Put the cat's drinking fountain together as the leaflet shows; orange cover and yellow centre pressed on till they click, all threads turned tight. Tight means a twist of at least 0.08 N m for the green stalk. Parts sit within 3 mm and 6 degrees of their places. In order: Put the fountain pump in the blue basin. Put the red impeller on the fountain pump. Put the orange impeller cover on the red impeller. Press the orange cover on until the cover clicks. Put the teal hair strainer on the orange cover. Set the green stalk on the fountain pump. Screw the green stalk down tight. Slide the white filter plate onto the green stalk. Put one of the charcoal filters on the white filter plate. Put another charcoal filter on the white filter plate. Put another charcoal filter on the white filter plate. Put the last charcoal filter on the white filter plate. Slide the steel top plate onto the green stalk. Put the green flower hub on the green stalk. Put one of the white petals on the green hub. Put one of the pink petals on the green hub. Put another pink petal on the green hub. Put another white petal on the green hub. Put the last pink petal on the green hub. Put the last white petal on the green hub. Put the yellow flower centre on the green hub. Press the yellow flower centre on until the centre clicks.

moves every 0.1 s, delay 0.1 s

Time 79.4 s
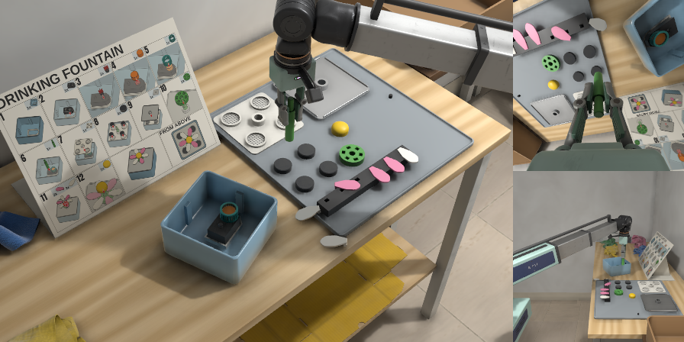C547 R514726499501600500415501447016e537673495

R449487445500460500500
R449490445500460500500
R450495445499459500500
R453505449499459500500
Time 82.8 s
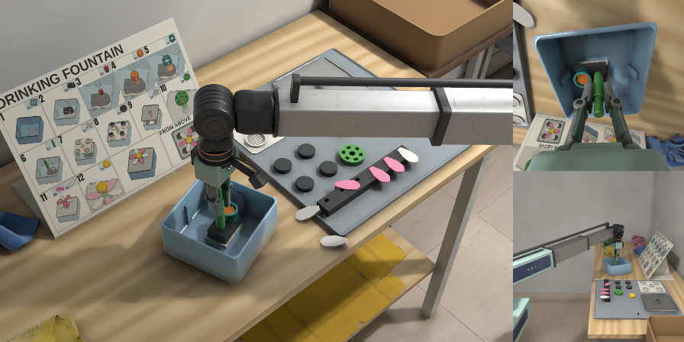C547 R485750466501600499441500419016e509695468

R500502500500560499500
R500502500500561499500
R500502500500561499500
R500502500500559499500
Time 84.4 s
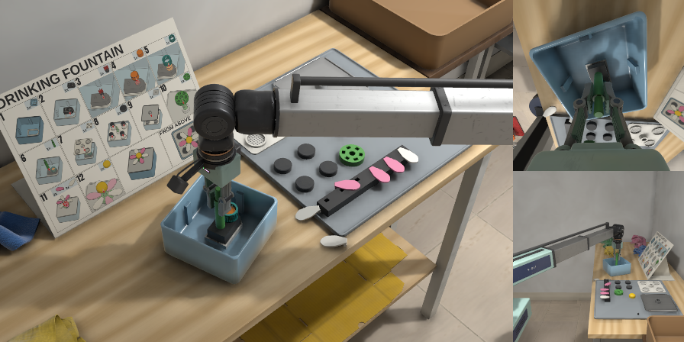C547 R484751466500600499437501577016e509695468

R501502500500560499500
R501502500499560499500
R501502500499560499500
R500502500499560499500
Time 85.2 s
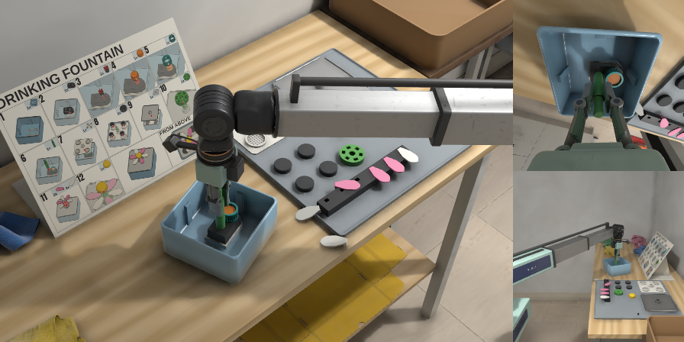C547 R484751466501600499547500588016e509695468

R500502500499560499500
R500502500499560499500
R500502500500560499500
R500502499500560499500
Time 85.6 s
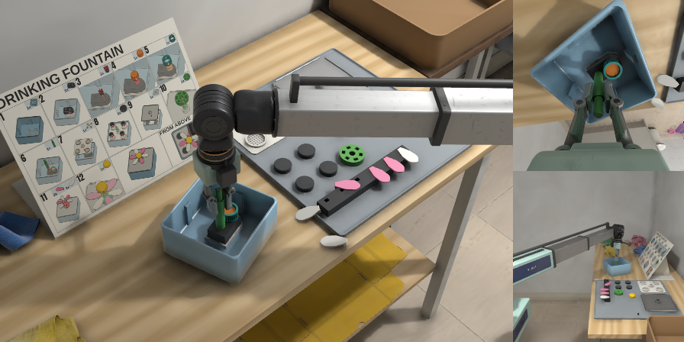C547 R485751466501600499590500544016e509695468

R500502499500560499500
R500502500500560499500
R500502500500561499500
R500503500500561499500
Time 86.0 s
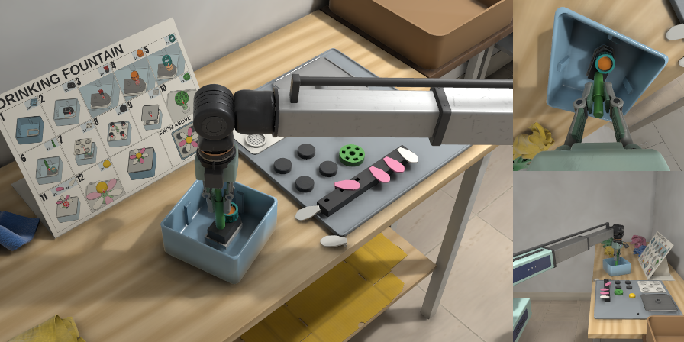C547 R485751466500600499599499483016e509695468

R500502500500561499500
R500502499500560499500
R500503499500560499500
R500503499500560499500
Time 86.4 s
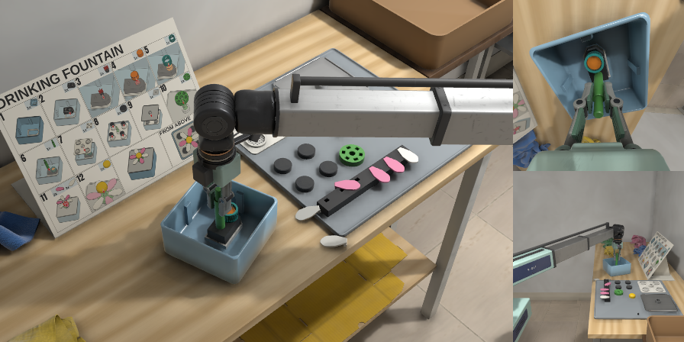C547 R485751466500600499570499428016e509695468

R500502499500551499500
R500502500500534499500
hold
hold
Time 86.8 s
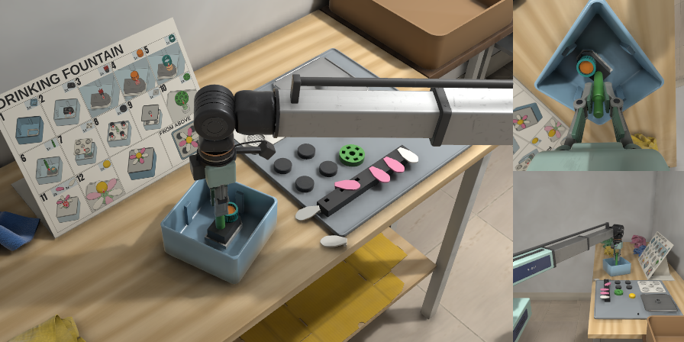C547 R485751466500600499528499404016e509695468

hold
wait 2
R500500500
R500500499499501500511
hold
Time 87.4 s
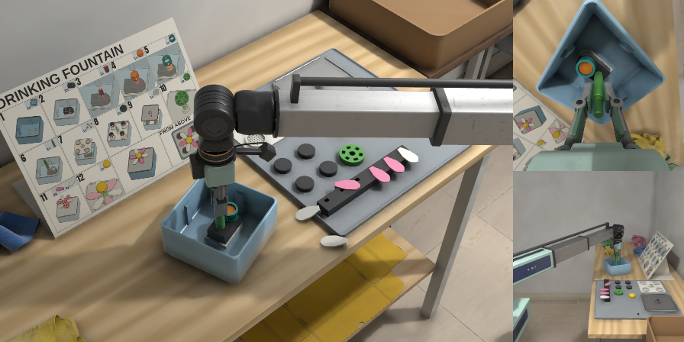C547 R484751466500600499524499403016e509695468

hold
hold
hold
hold
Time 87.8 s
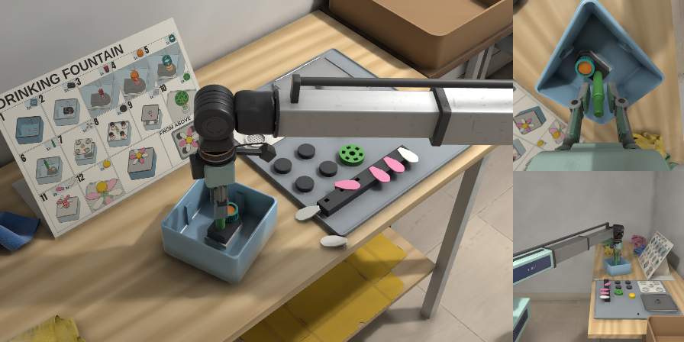C547 R484751466500600498523498403028e509695468

R500500500500496500500
R500500500500478500500
R500500500500457500500
R500500500500439500500
R500500500500430501500
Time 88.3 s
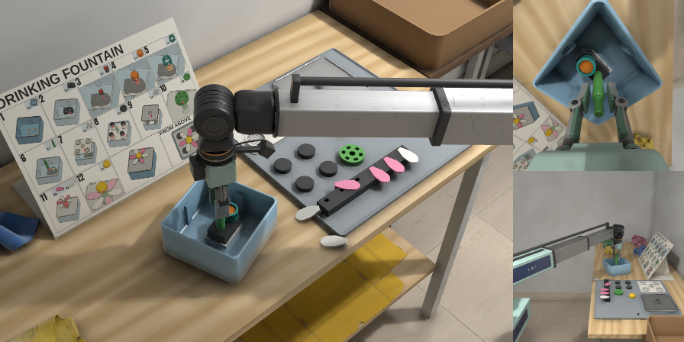C547 R485751466500600498539498408028e509695468

R500500500500427501500
R500500500500426501500
R500500500500425501500
R500500500499425501500
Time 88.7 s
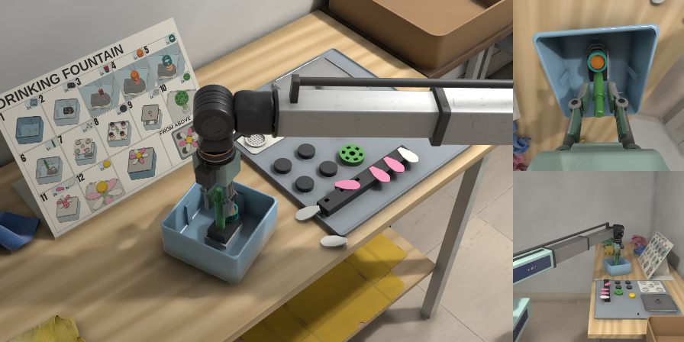C547 R485751466501600499591499459028e509695468

R500500500499425501500
R500500500499425501500
R500500500500425501500
R500500500500425501500
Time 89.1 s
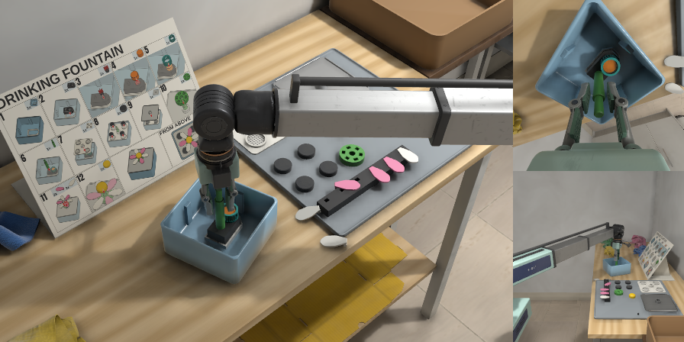C547 R485751466501600498594500535028e509695468

R500500500500425501500
R500500500500425501500
R500500500500425501500
R500500500499425501500
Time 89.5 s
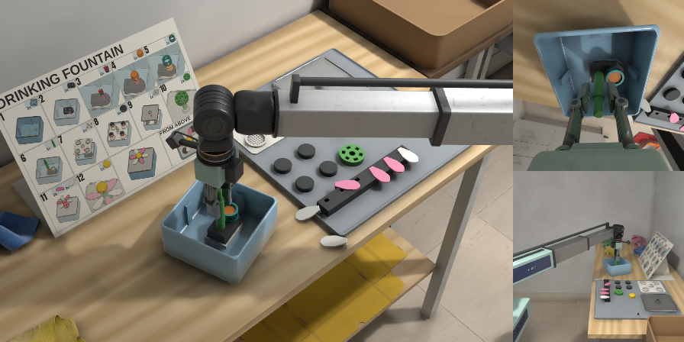C547 R485751466500600499541501591028e509695468

R500500500499425501500
R500500500499425501500
R500500500500425501500
R500500500500425501500
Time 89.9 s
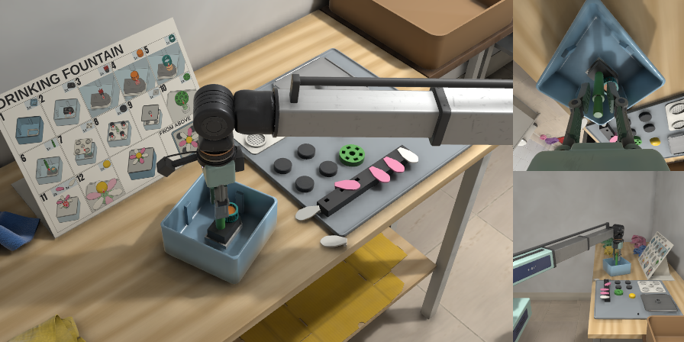C547 R485751466500600498464502593028e509695468

R500500500500425501500
R500500500500425501500
R500500500500425501500
R500500500500425501500
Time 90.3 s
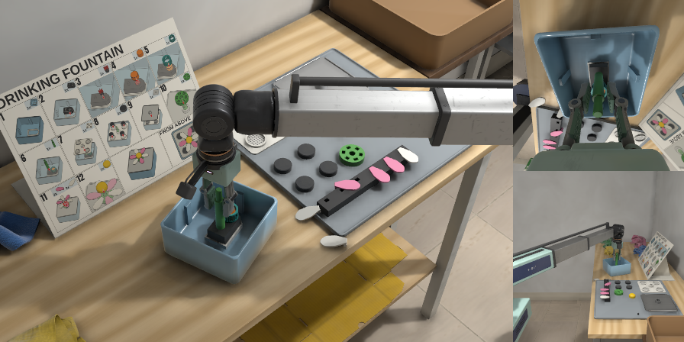C547 R485751466501600499409501540028e509695468

R500500500499425501500
R500500500499425501500
R500500500499425501500
R500500500500425501500
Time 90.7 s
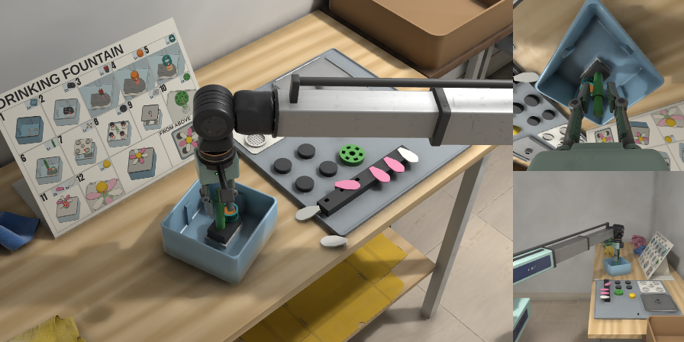C547 R485751466501600498411500455028e509695468

R500500500500425501500
R500500500500429501500
R500500500500447501500
R500500500499468501500
